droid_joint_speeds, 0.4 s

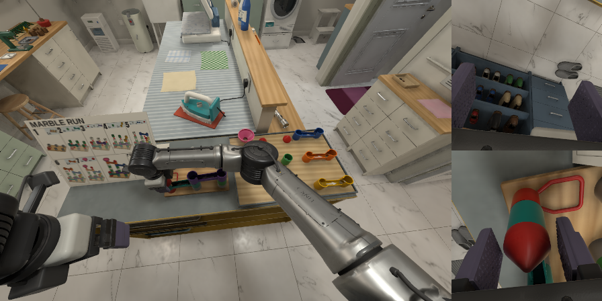R joints 72 -5 -83 74 71 -93 -1, 498 137 102, 0 0 -100, 98 -21 0, 56. L joints 107 55 -79 142 116 -98 89, 300 205 339, 0 0 -100, 0 -100 0, 94. Torso joints 401. Base. Head -18 57. Camera 226 -21 657, 51 -17 -84, -31 -95 0

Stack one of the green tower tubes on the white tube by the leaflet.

[0.10, 0.24, 0.13, 0.39, 0.11, -0.19, 0.14, 0.45, 0.00, 0.00, 0.00, 0.00, 0.00, 0.00, 0.00, 0.00, 0.000, 0.000, 0.000, 0.000, 0.00, 0.00]
